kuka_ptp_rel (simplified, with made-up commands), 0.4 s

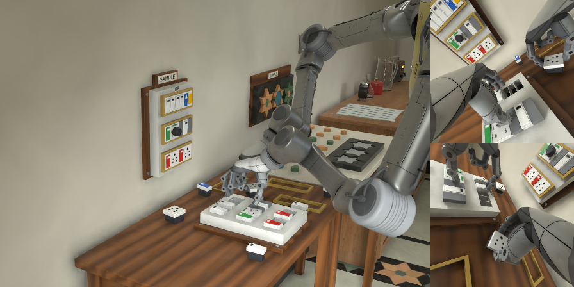R joints 65 45 -116 103 -2 -37 102, 547 -106 45, 0 0 -100, 84 54 0, 39, tips 14 21 134, 26 76 136, 8 76 135, -11 43 66. L joints 15 25 -54 108 -9 -64 52, 543 64 75, 16 -4 -99, -95 26 -16, 68, tips 12 -9 133, 25 -93 135, 7 -93 136, -11 -44 71. Torso joints 871. Camera 269 1413 647, 25 -92 -29, -96 -26 2

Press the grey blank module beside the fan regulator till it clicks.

R: PTP_REL {A1 0.91, A2 0.71, A3 -0.08, A4 1.58, A5 0.78, A6 -0.60, A7 -0.42}
R: GRIP(24.4)
R: SET_ring({ring_x 0.0, ring_y 1.2, ring_z -3.8})
L: PTP_REL {A1 0.34, A2 0.17, A3 0.29, A4 1.53, A5 0.67, A6 -1.52, A7 -0.54}
L: GRIP(68.2)
L: SET_thumb({thumb_x 0.1, thumb_y -1.0, thumb_z 0.5})
